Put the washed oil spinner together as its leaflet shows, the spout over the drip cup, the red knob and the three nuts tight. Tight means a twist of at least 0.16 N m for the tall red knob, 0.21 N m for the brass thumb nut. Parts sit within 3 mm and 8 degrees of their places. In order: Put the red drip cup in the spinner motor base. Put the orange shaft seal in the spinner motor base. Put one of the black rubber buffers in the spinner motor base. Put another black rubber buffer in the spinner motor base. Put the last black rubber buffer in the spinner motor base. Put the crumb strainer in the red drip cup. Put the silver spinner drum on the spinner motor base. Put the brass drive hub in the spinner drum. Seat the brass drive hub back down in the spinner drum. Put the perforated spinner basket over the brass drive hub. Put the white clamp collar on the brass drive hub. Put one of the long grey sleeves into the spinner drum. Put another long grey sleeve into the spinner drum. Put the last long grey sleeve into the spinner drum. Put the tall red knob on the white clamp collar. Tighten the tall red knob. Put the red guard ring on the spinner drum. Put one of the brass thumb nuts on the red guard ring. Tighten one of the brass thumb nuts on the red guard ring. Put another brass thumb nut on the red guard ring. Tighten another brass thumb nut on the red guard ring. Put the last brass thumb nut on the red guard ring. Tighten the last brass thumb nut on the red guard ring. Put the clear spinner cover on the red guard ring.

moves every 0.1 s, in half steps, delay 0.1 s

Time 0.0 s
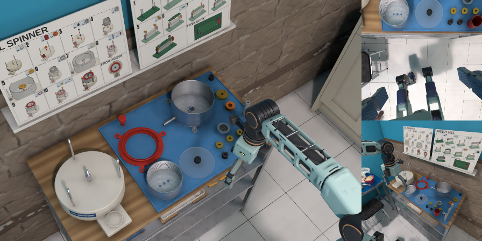C555 R566776399499600501563500577138e609698323

hold
B504499500
B514498500
B528496500
B542495500
B552493500
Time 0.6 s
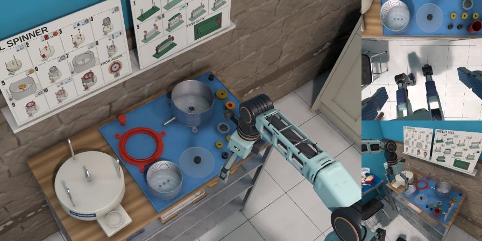C555 R560776405499600501563500577138e605698327

B557492500
B560491500
B559492500
B555493500
B546494501
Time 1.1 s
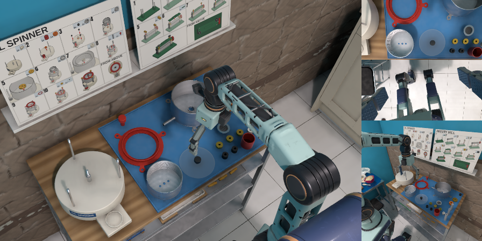C555 R538776428499600501563500577138e584698350

B535495501
B522497500
B509499500
hold
hold
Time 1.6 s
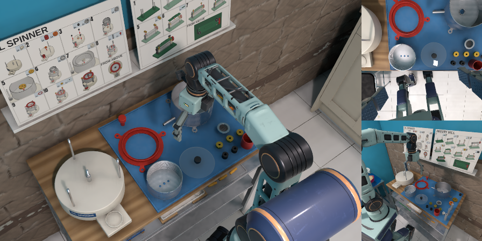C555 R529776438499600500563500577138e572698362

hold
hold
hold
R516514508500508500500
R534530519500516500500
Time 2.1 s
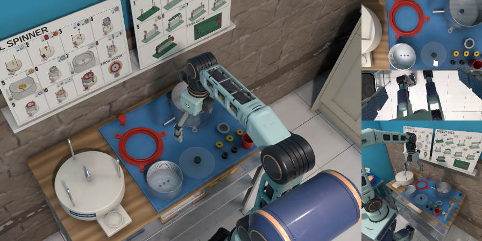C555 R529776438499600501564500577138e573698362

R551548529500524500500
R561558535500528500500
R567562538500530500500
R569564540500532500500
R569564540500532500500
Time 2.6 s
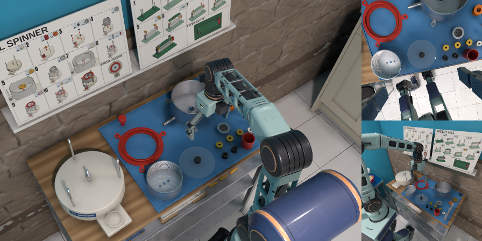C555 R545791447499600500581501559138e572698366

R569564540502532498500
R571564542502534498500
R569562540502532500460
R569564540500532500460
R571564540500532498460
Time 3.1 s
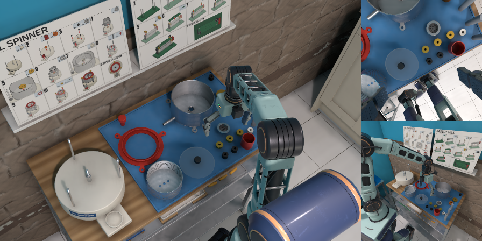C555 R564808458499600500595501532135e571700377

R569564540502532498460
R569564540502532500460
R567562540502532500464
R565562540502532500500
R557554533502528498500
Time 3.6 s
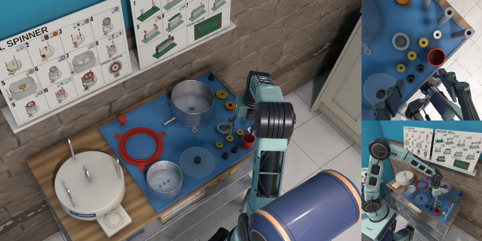C555 R583826468499600500600501502068e572707394

R551546527502522498500
R532528519502514500500
R518514510500508500500
R506504504
hold
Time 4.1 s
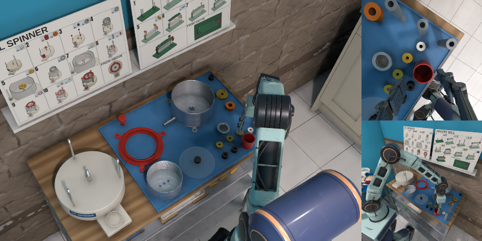C555 R593834474499600500599501486068e574713405

hold
hold
R500520498
R502538496
R504550498
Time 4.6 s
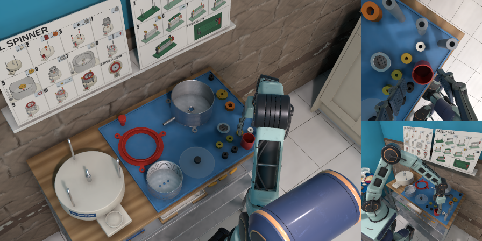C555 R593837473499600500599501486068e574713406

R502550500
R500542500502500500500
R500526500
R500512498
hold
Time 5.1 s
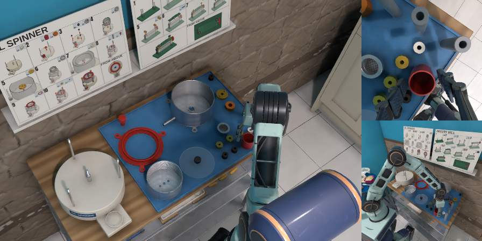C555 R593848473500600501599501486068e574717412

hold
R500498500500500500460
R500500500500500500460
R500500500500500500460
R500500500500500500460
R500500500500500500460
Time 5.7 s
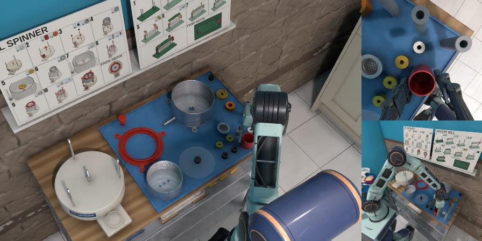C555 R593848473500600501599501486051e574718412

R500500500500500500490
R500496500500500500490
R500480500500500500490
R500464500500498500500
R500460500500494500500
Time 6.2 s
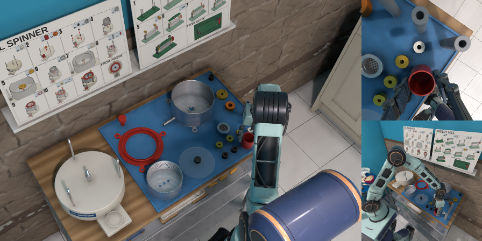C555 R593846473500600501599501486051e574717411

R498462500500490500500
R488458494500484500500
R474452483500478500500
R451458465498476500500
R427466450498474500500
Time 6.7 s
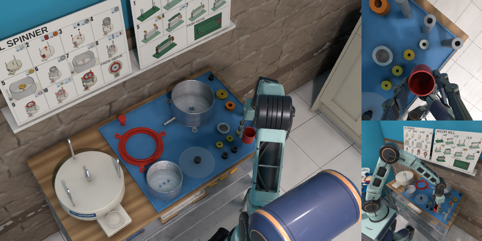C555 R591834471500600501600501498051e574711403

R413478440500476500500
R411488438500480500500
R411494438498482500500
R413494440498480500500
R411494438498480500500
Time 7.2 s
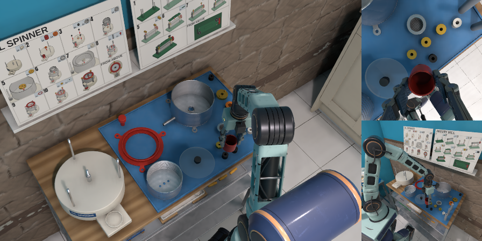C555 R568829456500600502598500519051e569704387

R409494438498480502500
R411494438498482502500
R411494438498482502500
R411494438500480500500
R413494440500480500500
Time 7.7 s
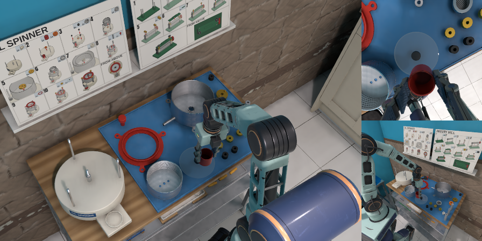C555 R543827440500600501593500537051e566701377

R411494440498480502500
R413494440498482502500
R411494440498482502500
R409494438500480502500
R409496438500480500500
